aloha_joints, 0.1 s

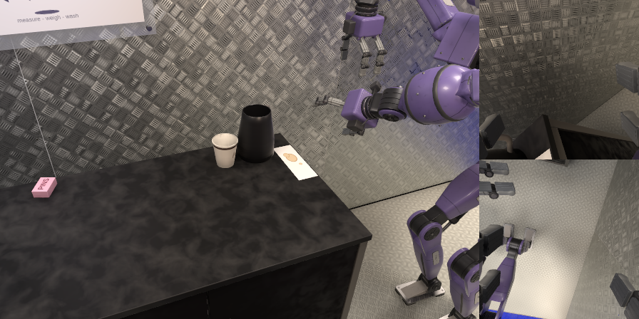R joints 62 129 -14 124 127 -85 36, 413 -320 1062, 0 0 -100, 0 -100 0, 128. L joints 143 48 -114 111 -23 -3 -92, 551 -223 966, 15 -85 -51, -81 19 -56, 128. Torso joints 333. Camera 1194 672 1536, -30 -77 -57, -93 36 1
[2.492, 0.838, -1.992, 1.937, -0.397, -0.052, -1.598, 1.00, 1.084, 2.250, -0.248, 2.167, 2.218, -1.483, 0.623, 1.00, 0.333]

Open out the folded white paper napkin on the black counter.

[2.487, 0.755, -2.048, 1.965, -0.216, -0.334, -1.704, 1.00, 1.083, 2.249, -0.248, 2.167, 2.218, -1.482, 0.623, 1.00, 0.334]
